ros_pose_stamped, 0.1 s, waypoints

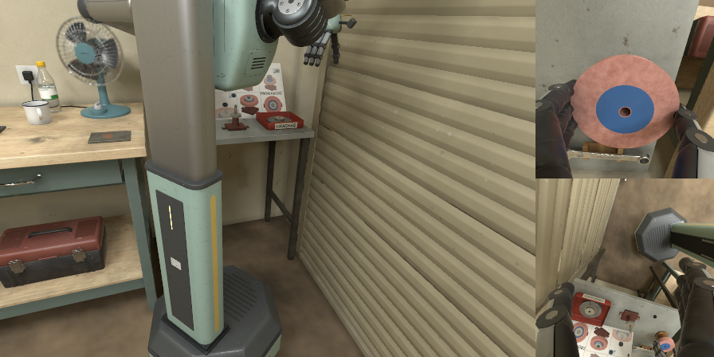R 384 -174 1216, -1 0 -100, -99 16 1, 126, tips 0 -75 145, 23 74 147, 0 74 147, -23 74 147. L 288 520 920, 0 0 -100, -82 57 1, 117, tips 0 69 146, 23 -61 147, 0 -66 147, -23 -63 147. Base. Camera -644 -625 1326, 75 47 -46, 56 -83 6
right_pose: {position: {x: 0.3844, y: -0.1740, z: 1.2159}, orientation: {x: 0.646, y: -0.763, z: -0.005, w: 0.005}}
right_gripper: {position: 0.1261}
right_thumb: {thumb_x: 0.0000, thumb_y: -0.0753, thumb_z: 0.1451}
right_index: {index_x: 0.0230, index_y: 0.0736, index_z: 0.1467}
right_middle: {middle_x: 0.0000, middle_y: 0.0736, middle_z: 0.1467}
right_ring: {ring_x: -0.0230, ring_y: 0.0737, ring_z: 0.1467}
left_pose: {position: {x: 0.2879, y: 0.5203, z: 0.9203}, orientation: {x: 0.466, y: -0.885, z: -0.003, w: 0.001}}
left_gripper: {position: 0.1173}
left_thumb: {thumb_x: 0.0000, thumb_y: 0.0687, thumb_z: 0.1463}
left_index: {index_x: 0.0230, index_y: -0.0613, index_z: 0.1471}
left_middle: {middle_x: 0.0000, middle_y: -0.0663, middle_z: 0.1474}
left_ring: {ring_x: -0.0230, ring_y: -0.0628, ring_z: 0.1467}
base: {forward: 0.0000, left: 0.0000, turn_left: 0.000}

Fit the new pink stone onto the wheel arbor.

right_pose: {position: {x: 0.3837, y: -0.1748, z: 1.2160}, orientation: {x: 0.646, y: -0.763, z: -0.005, w: 0.004}}
right_ring: {ring_x: -0.0230, ring_y: 0.0736, ring_z: 0.1468}
left_pose: {position: {x: 0.2930, y: 0.5130, z: 0.9412}, orientation: {x: 0.463, y: -0.886, z: -0.004, w: -0.001}}
left_gripper: {position: 0.1024}
left_thumb: {thumb_x: 0.0000, thumb_y: 0.0389, thumb_z: 0.1505}
left_index: {index_x: 0.0230, index_y: -0.0426, index_z: 0.1490}
left_middle: {middle_x: 0.0000, middle_y: -0.0485, middle_z: 0.1504}
left_ring: {ring_x: -0.0230, ring_y: -0.0418, ring_z: 0.1486}
base: {forward: -0.0002, left: -0.0007, turn_left: 0.000}
